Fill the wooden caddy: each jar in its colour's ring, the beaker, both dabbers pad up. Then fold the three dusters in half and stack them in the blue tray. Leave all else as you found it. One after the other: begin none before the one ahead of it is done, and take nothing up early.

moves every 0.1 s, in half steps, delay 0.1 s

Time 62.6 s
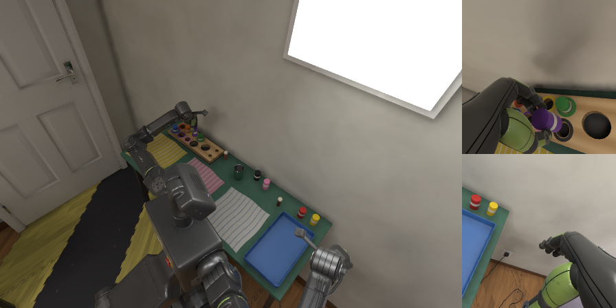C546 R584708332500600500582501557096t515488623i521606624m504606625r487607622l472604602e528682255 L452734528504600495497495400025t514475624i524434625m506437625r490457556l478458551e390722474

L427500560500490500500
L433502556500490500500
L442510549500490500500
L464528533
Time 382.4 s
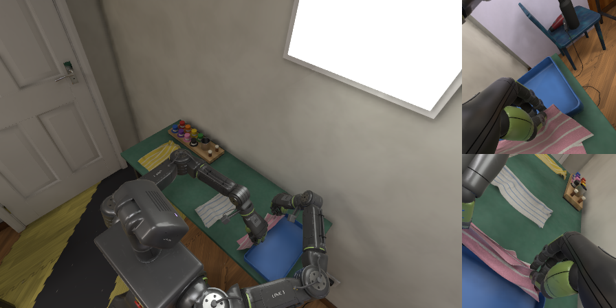C546 R562751403500600500425500566000t517543622i522557625m504550625r488547621l472550609e568706316 L533751371500600500425500566000t519449620i522437627m504449624r488449621l472448609e455702432

R516496483 L518498484
R519498482 L518498484
R518498484 L518498484
R516498483 L518498484
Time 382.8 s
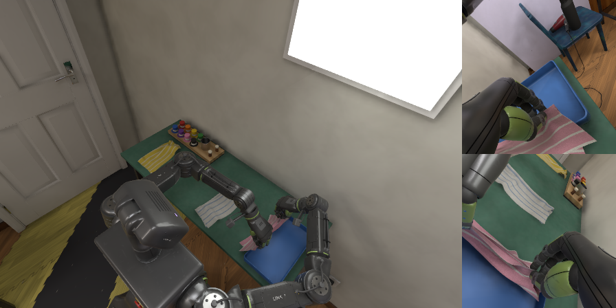C546 R567751399500600500425500566000t517543622i522557625m504550625r488547621l472550609e569707313 L538751367500600500425500566000t519449620i522437627m504449624r488449621l472448609e460702429

R516498483 L517498481
R516498483 L516498483e520494484
R516498483 L516500483
R517500481 L518500484
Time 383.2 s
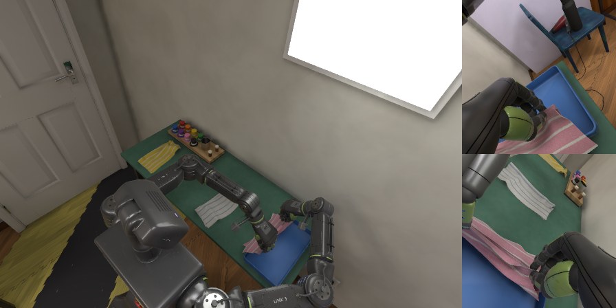C546 R571751395500600500425500566000t517543622i522557625m504550625r488547621l472550609e570707311 L542751364500600500425500566000t519449620i522437627m504449624r488449621l472448609e464702425

R516500483 L517500481
R518500484 L516500483
R518500484 L516500483
R516500483 L516502483
